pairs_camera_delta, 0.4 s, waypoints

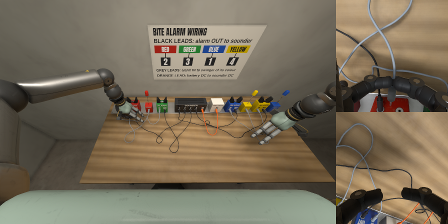R 515 94 609, -14 53 83, -76 48 -44, 24, tips 0 -22 129, 23 101 131, 0 20 131, -23 102 129. L -246 40 732, 10 62 78, -99 1 12, 0, tips 0 10 129, 23 -87 142, 0 -6 131, -23 -77 145. Base. Head 0 52. Camera 664, 0 -62 -79

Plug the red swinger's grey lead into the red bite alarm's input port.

R: position x=+1 y=+0 z=+1 grip=+1 thumb thumb_x=+0 thumb_y=-1 thumb_z=+1 index index_x=+0 index_y=+3 index_z=-3 middle middle_x=+0 middle_y=+0 middle_z=+0 ring ring_x=+0 ring_y=+0 ring_z=+0 | L: position x=-11 y=-6 z=+36 rotation rx=+0.1 ry=-1.6 rz=-2.0 thumb thumb_x=+0 thumb_y=-7 thumb_z=-4 index index_x=+0 index_y=-1 index_z=-1 middle middle_x=+0 middle_y=+12 middle_z=-7 ring ring_x=+0 ring_y=+0 ring_z=+0 | base forward=+0 left=+0 turn_left=+0.0 | head pan=-0.2 tilt=+0.1
